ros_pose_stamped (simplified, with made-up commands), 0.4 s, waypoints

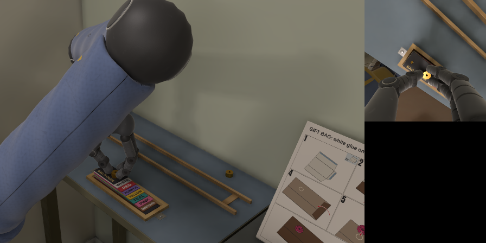R 491 -39 55, 0 -1 -100, 76 -65 1, 9, tips 0 -16 177, 15 12 178, -15 19 178. Base. Camera 90 -1007 775, 46 74 -48, 86 -51 4
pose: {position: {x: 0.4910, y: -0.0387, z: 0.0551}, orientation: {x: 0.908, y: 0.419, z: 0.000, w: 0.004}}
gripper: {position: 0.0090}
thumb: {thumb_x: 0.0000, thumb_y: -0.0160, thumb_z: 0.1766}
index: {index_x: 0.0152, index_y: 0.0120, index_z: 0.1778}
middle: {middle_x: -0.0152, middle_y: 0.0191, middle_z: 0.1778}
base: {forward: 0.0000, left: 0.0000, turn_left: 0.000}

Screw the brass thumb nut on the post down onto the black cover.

pose: {position: {x: 0.4941, y: -0.0386, z: 0.0545}, orientation: {x: 0.999, y: 0.033, z: 0.003, w: 0.002}}
gripper: {position: 0.0000}
thumb: {thumb_x: 0.0000, thumb_y: -0.0115, thumb_z: 0.1746}
index: {index_x: 0.0152, index_y: 0.0094, index_z: 0.1770}
middle: {middle_x: -0.0152, middle_y: 0.0152, middle_z: 0.1769}
base: {forward: 0.0000, left: 0.0001, turn_left: 0.000}
